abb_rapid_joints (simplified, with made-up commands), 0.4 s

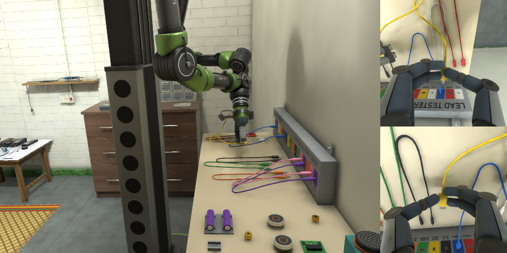R joints -58 -2 81 -26 -108 -42, 281 19 841, 1 4 -100, -15 99 4, 9, tips 0 -16 127, 12 9 130, -12 12 130. L joints -22 -27 116 -36 -102 -73, 274 206 926, 0 -4 -100, 2 100 -4, 0, tips 0 9 125, 12 -7 129, -12 -9 130. Torso joints 801. Base. Camera 321 -1067 1225, -21 94 -27, 98 20 -5
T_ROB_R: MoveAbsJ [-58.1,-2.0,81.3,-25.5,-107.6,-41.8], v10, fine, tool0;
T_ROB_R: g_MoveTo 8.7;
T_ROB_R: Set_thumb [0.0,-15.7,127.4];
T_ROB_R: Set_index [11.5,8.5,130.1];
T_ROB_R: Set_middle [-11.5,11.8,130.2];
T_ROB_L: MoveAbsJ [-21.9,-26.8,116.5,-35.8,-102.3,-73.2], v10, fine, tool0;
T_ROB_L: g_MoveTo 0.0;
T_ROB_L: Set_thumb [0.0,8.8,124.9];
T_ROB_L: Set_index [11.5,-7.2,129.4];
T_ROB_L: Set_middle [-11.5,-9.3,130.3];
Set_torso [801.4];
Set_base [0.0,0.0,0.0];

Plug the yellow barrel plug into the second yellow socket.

T_ROB_R: MoveAbsJ [-53.4,0.8,90.5,-27.3,-106.6,-55.7], v200, fine, tool0;
T_ROB_R: g_MoveTo 0.0;
T_ROB_R: Set_thumb [0.0,-11.8,125.7];
T_ROB_R: Set_index [11.5,4.5,128.1];
T_ROB_R: Set_middle [-11.5,7.9,128.3];
T_ROB_L: MoveAbsJ [-0.1,-21.6,118.6,-35.1,-102.1,-92.9], v300, fine, tool0;
T_ROB_L: Set_thumb [0.0,-8.1,112.6];
T_ROB_L: Set_index [11.5,8.2,119.2];
T_ROB_L: Set_middle [-11.5,8.6,118.5];
Set_base [0.1,0.1,0.0];
